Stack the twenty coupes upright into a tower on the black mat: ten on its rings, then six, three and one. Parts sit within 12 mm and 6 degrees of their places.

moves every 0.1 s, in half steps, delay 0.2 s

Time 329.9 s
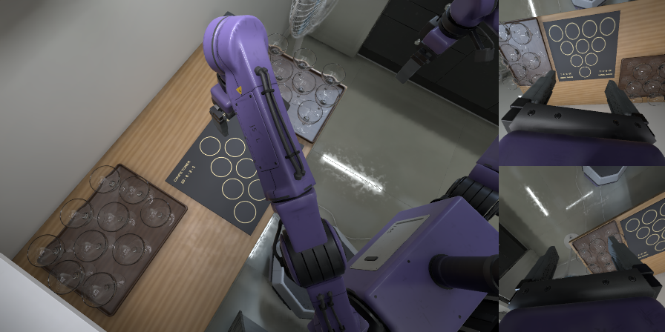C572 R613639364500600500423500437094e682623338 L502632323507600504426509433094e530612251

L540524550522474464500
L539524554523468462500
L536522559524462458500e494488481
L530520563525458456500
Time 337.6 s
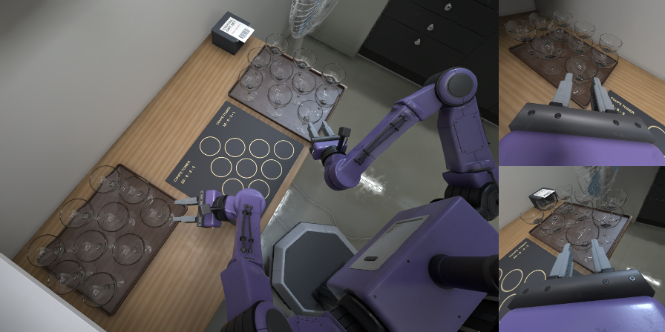C572 R564693351488542590599500514036e632637349 L458694279409542501501500600036e508611219

hold
hold
hold
R502532501
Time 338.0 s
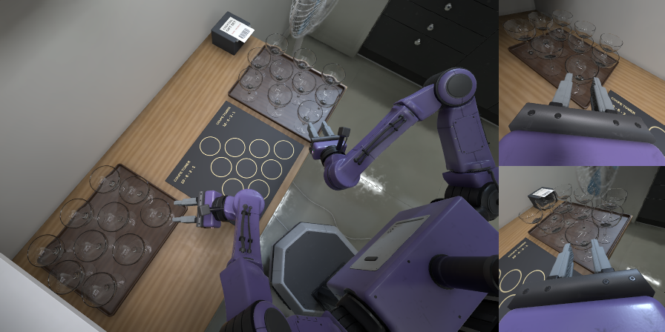C572 R564694351488542590599500514036e632637349 L457694279409542501501500600036e507612219

R500566507
R495598526
R491606548 L500500500
R491594568
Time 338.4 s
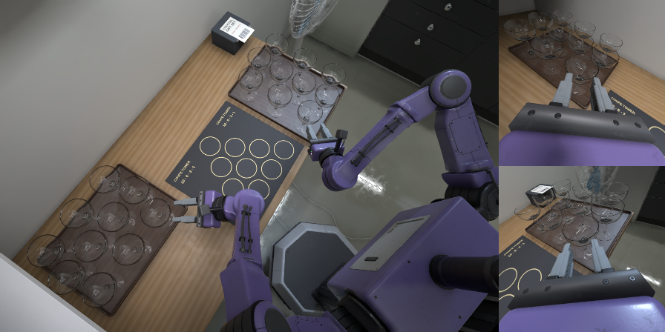C572 R564700351488542590599500514036e631640349 L457694279409542501501500600036e507612219

R490572580
R492548577
R492530567
R494516548
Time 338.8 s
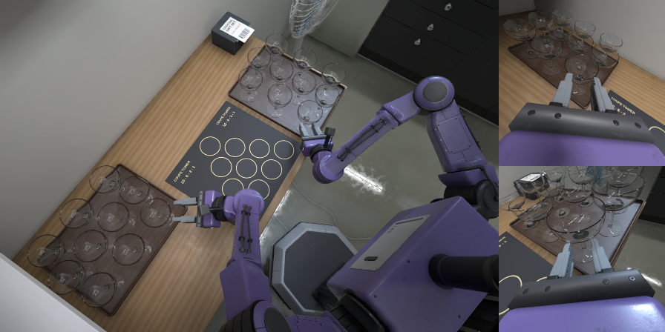C572 R562715363488542590599500513036e631651352 L457694279409542501501500600036e507611219

R494508531
R496502515
hold
hold
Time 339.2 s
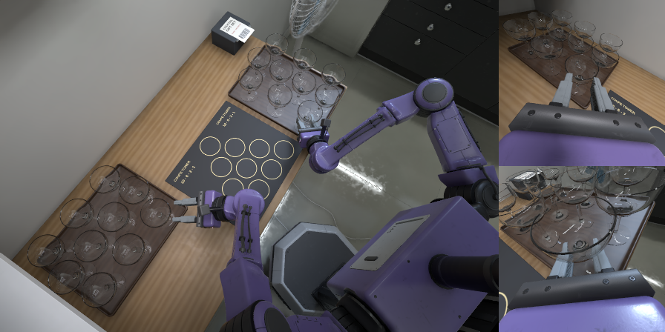C572 R561718370488542590599500514036e635656354 L457694279409542501501500600036e507611219

R502500501500500500464
hold
hold
hold
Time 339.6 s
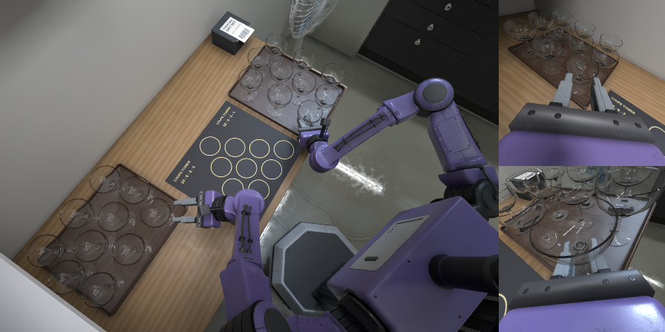C572 R561718371488542590599500514014e635656354 L457694279409542501501500600036e507611219

R500498500
R500490497
R499478492
R488466479500498500500
R472460467500494500500
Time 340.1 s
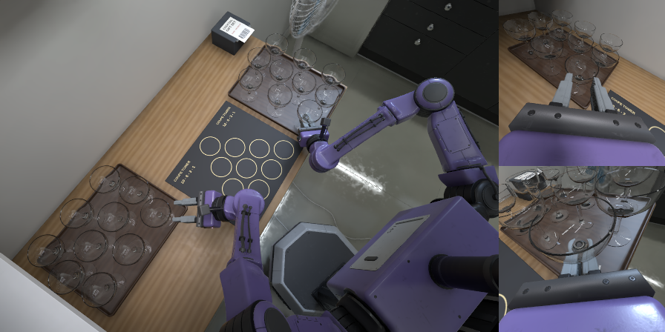C572 R561717371488542590599500514010e635656354 L457694279409542501501500600036e507611219

R439466454500484500500
R407478448500472500500
R386490449500462500500
R376496452502456501500
